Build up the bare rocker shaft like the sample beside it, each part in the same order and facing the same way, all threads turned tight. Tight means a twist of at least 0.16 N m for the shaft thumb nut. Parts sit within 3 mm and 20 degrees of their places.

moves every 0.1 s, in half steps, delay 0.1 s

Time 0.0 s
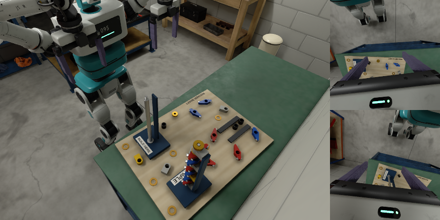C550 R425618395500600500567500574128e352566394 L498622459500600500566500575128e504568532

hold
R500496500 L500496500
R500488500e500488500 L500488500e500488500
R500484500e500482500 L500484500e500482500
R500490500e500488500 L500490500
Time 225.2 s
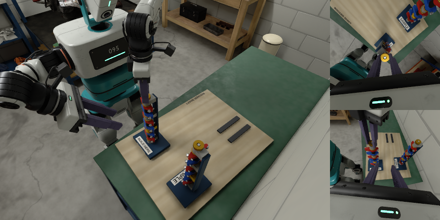C550 R461618339560574529544500410046e355602336 L480627371500600500504500400029e495555445

L503500504502614500500
L503500504502614500500
L503500504500612500500
L500500502500612500500
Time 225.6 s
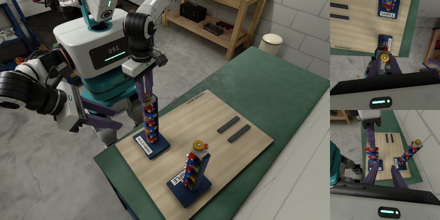C550 R461618339560574529544500410046e355602336 L481627371500600500433500426029e502560443

L500500502502614500500
L500500502500614500500e519522489
L498500500500612500500
L498500500502612500500
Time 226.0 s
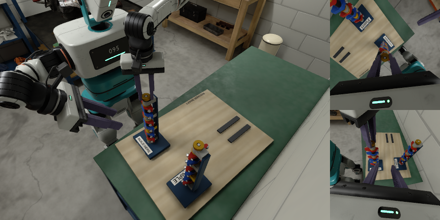C550 R461618339560574529544500410046e355602336 L481627371500600500400500501029e508565441

L498500500500614502500
L496500501500614502500e515520490
L496500501502612502500
L496500503502612502500
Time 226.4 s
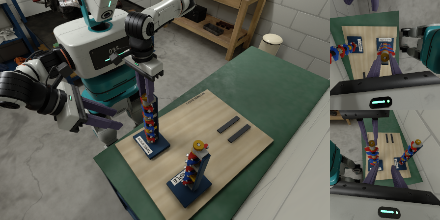C550 R461618339560574529544500410046e355602336 L481627371501600500435500576029e512570439

L494500503502614502500
L494500503502614502500
L495500505502614502500e507518491
L495500505502614502500
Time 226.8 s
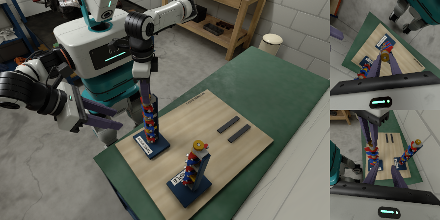C550 R461618339560574529544500410046e355602336 L481627371501600500513500599029e515576436

L495500505502614502500
L495500507502606502500e503512492
L495500507502568500500
L499500504502528500500
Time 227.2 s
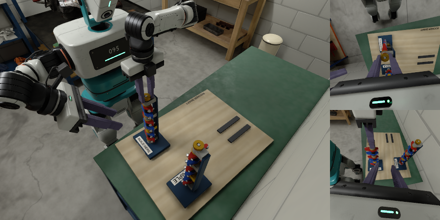C550 R461618339560574530544500410046e355602336 L481627371500600500581500558030e516579434

hold
hold
L500500502500502500521
hold
hold
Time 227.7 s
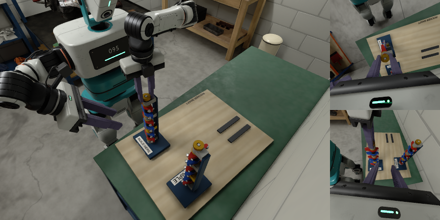C550 R461618339560574529544500410046e355602336 L481627371500600500587500549031e516579434

hold
hold
hold
L498498500
